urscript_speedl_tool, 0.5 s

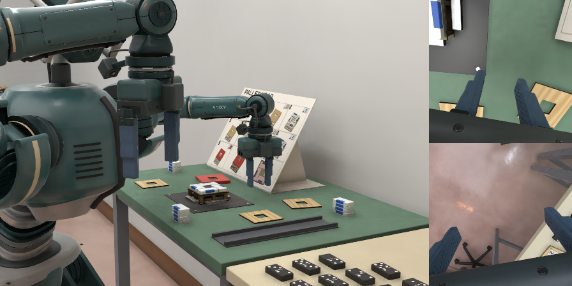R -90 184 858, 0 100 0, 39 0 92, 110. L 120 399 1588, -1 100 0, 95 1 33, 40. Base. Camera 456, 0 18 98, 100 0 0

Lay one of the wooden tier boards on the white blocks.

speedl(in_tool([0.000, 0.000, 0.000, 0.00, 0.00, 0.00]), a=5) # right
rq_move(0) # right
speedl(in_tool([-0.091, 0.128, 0.035, -0.01, -0.01, 0.18]), a=5) # left
rq_move(163) # left
set_base([0.000, 0.000, 0.000])
